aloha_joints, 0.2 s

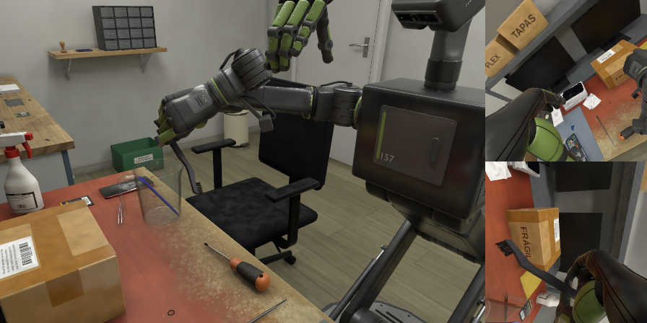R joints 94 44 -69 111 40 -107 15, 535 -282 267, 20 -71 -68, 96 27 1, 3, tips 17 34 106, 19 59 108, 6 45 63, -10 42 56, -22 42 51. L joints 142 8 -89 73 104 -97 66, 426 -29 446, 0 0 -100, -100 0 0, 96, tips 15 12 123, 21 -106 124, 4 -106 125, -13 -107 122, -28 -104 102. Torso joints 270. Camera 820 345 510, -56 -73 -39, -80 61 0
[2.479, 0.142, -1.561, 1.277, 1.808, -1.690, 1.151, 1.00, 0.015, 0.012, 0.123, 0.021, -0.106, 0.124, 0.004, -0.106, 0.125, -0.013, -0.107, 0.122, -0.028, -0.104, 0.102, 1.639, 0.776, -1.209, 1.930, 0.699, -1.864, 0.264, 0.03, 0.017, 0.034, 0.106, 0.019, 0.059, 0.108, 0.006, 0.045, 0.063, -0.010, 0.042, 0.056, -0.022, 0.042, 0.051, 0.270]

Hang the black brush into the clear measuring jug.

[2.480, 0.142, -1.561, 1.276, 1.808, -1.690, 1.151, 1.00, 0.015, 0.012, 0.123, 0.021, -0.106, 0.124, 0.004, -0.106, 0.125, -0.013, -0.107, 0.122, -0.028, -0.104, 0.102, 1.679, 0.850, -1.232, 1.953, 0.683, -1.797, 0.081, 0.00, 0.019, 0.050, 0.097, 0.022, 0.043, 0.098, 0.006, 0.045, 0.063, -0.011, 0.043, 0.055, -0.022, 0.042, 0.051, 0.270]
